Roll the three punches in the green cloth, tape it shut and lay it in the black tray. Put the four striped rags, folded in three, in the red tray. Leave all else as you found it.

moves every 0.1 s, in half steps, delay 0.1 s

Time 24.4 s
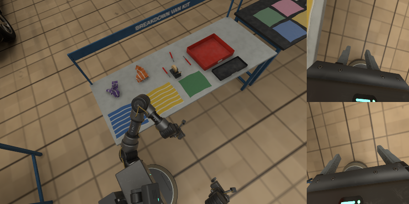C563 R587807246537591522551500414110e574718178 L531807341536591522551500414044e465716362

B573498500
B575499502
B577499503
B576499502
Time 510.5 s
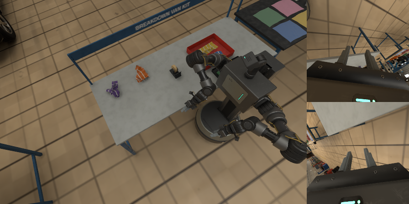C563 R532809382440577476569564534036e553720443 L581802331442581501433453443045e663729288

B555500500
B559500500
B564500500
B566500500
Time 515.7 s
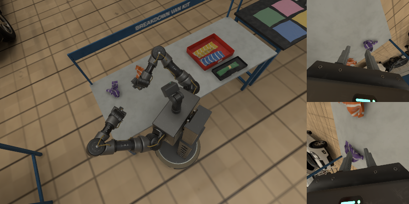C563 R430809458455577546558564450036e489720463 L402803392479582554421453540045e394729297

R500498500 B500500439
R499498498 B500500444
B500500451
B500500456
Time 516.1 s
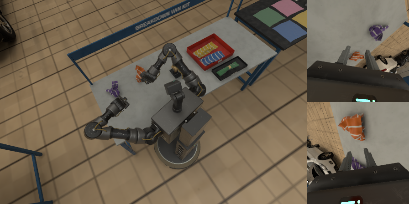C563 R449809474464577553548564440036e509720468 L410803414489582557430453553045e386729323

B500500463
R499500498 L499500498 B500500470
B500500477
B500500485
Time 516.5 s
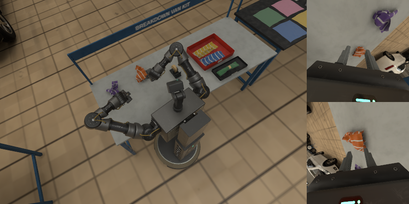C563 R461809481469577556542564436036e522720469 L416803426495582558436453560045e382729339

R499500498 L498500497 B500500492
hold
hold
hold
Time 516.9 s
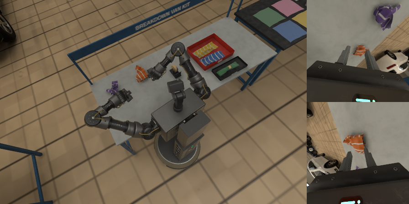C563 R464809482471577557540564435036e525720469 L418803428496582558437453562045e382730343

L503498501500498500500
hold
L500500500
hold
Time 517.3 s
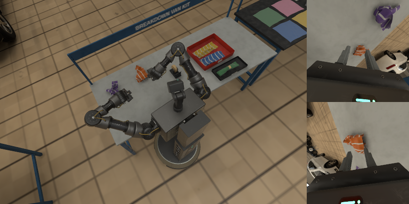C563 R464809482471577557540564435036e525720469 L418803428496582558436453561045e382729343

hold
hold
hold
R498516504504498502494
R494534509506498506500
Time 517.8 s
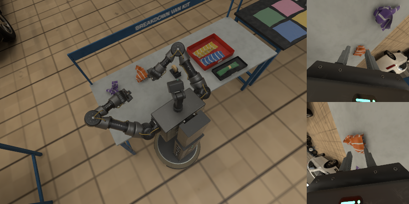C563 R464809482471577557540564435036e525720469 L417803427496582558436453561045e382729343

R490552514510496508500
R486562519512494511500
R484564520515494512500
R484558522516494514500
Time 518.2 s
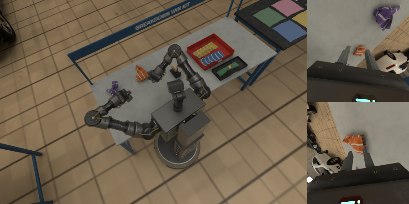C563 R461819485465571561538570440030e519728471 L417803427496582558436453561045e382729343

R484552522516492514500e464552504
R484544522515494512500e470548505
R484538522511496510500e479546509
R484532522506498506500e490540514
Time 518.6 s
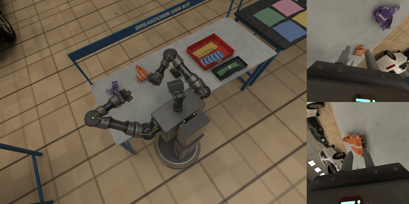C563 R458830490456560566534580450030e511739473 L417803427495582558436453561045e382729343

R485530524e498534516
R483526525
R482524528e517536530
R482518528e523540535
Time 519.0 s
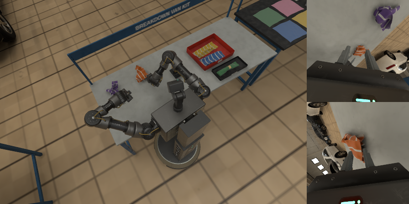C563 R454837495454558568532582453030e510747476 L417803427496582558436453561045e382729343

R486512523
R489506516
hold
R498500501
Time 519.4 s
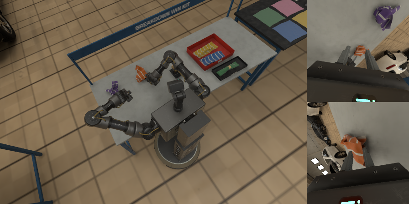C563 R451839500454558568532582452030e513753481 L418803428495582558436453561045e382729343

hold
hold
R500504500
R502506499
R502508499501498502500e505514508
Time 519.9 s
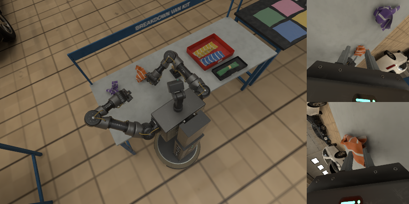C563 R451840500454558568532582452030e514753481 L418803428496582558436453561045e382729343

R500508500e508520512
R498508504e509522513
R495506508e508520512
R493506512e507518510
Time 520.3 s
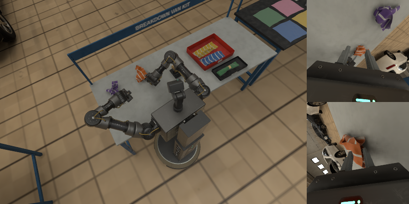C563 R451841500453557567532582453030e515756483 L418803428495582558436453561045e382729343

R490504514
R491504513
R495502510
R497502507
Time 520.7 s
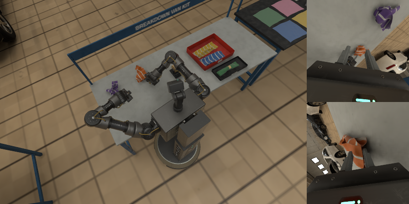C563 R449843502453557567532582453030e516759485 L417803427496582558436453561045e382729343

hold
hold
R500498500
hold
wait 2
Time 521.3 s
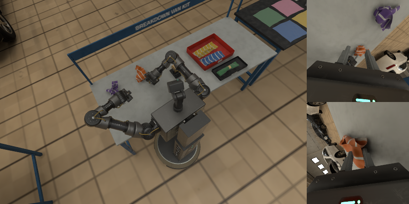C563 R448843503453557567532582453030e517759485 L417803427496582558436453561045e382729343

R499498498
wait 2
R500500500
hold
R500500500500500500497
R502500499500500500496
hold
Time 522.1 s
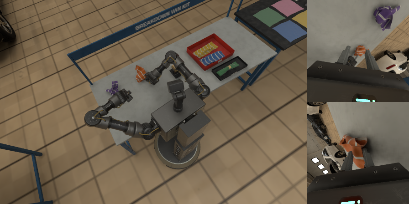C563 R448843503453557567532582453030e516759485 L417803427496582558436453561045e382729343

R501500497500500500497
R502500496
R502500496500500500497
hold
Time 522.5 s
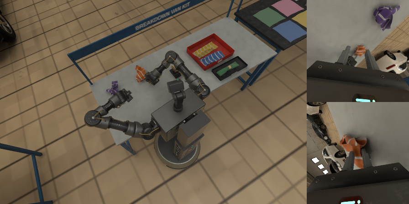C563 R448843503453557567532582453023e516759485 L417803427496582558436453561045e382729343

R501500497500500500497
hold
R502500496500500500497
hold
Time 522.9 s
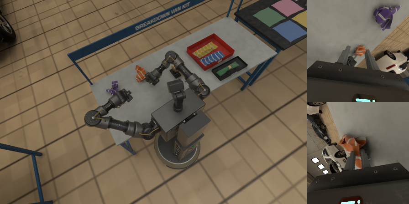C563 R449843502453557567532582453017e516759485 L417803427496582558436453561045e382729343

R502500499500500500497
hold
R500500500500500500497
hold
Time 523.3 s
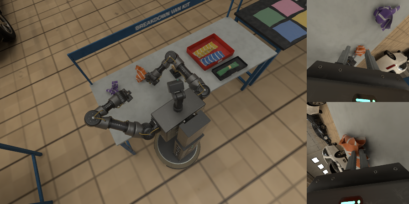C563 R449843502453557567532582453011e516759485 L417803427496582558436453561045e382729343

R500500500500500500497
hold
hold
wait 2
R500490500
